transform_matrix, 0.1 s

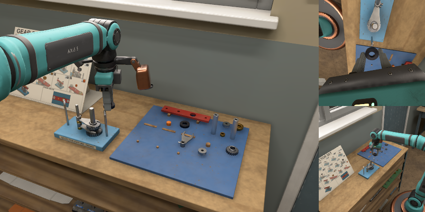R 540 -110 160, 1 -1 -100, 100 9 0, 37. Base. Camera -205 -327 619, 85 6 -52, 9 -100 3
matrix: -0.087 0.996 0.005 0.540 0.996 0.088 -0.008 -0.110 -0.008 0.005 -1.000 0.160; gripper: 0.037
base: 0.000 0.000 0.000

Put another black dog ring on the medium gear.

matrix: 0.216 0.976 0.000 0.556 0.976 -0.216 -0.001 -0.056 -0.001 0.000 -1.000 0.163; gripper: 0.029
